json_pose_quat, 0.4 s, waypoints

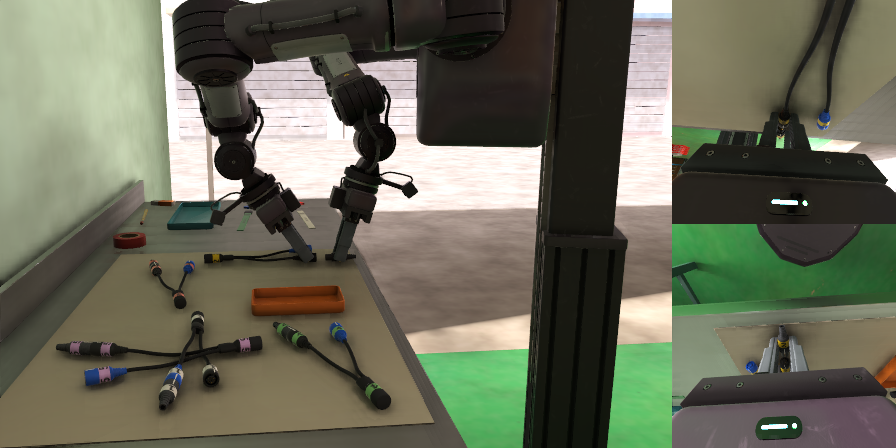R 280 -60 838, 27 11 -96, -35 94 0, 15. L 340 -41 839, -53 -20 -83, 35 -94 0, 16. Base. Camera 39 1026 1136, 22 -95 -22, -97 -22 0
{"right": {"position": [0.280, -0.060, 0.838], "rotation": [0.144, -0.177, 0.973, 0.028], "gripper": 0.015}, "left": {"position": [0.340, -0.041, 0.839], "rotation": [0.052, 0.941, 0.169, -0.289], "gripper": 0.016}, "base": [0.000, 0.000, 0.000]}

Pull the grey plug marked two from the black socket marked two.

{"right": {"gripper": 0.000}, "left": {"position": [0.340, -0.040, 0.838], "gripper": 0.029}}
